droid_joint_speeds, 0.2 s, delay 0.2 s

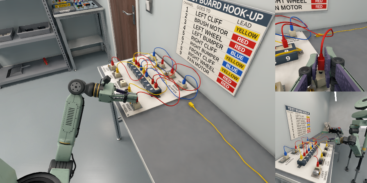R joints -88 41 38 108 78 88 40, 656 253 80, 73 -64 -26, -66 -75 1, 12. Torso joints 586. Base. Camera 337 -190 593, 46 59 -66, 77 -64 -4

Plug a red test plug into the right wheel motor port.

[-0.02, -0.09, 0.04, -0.01, 0.05, 0.01, 0.09, 1.00, -0.001, 0.000, 0.000, 0.00]
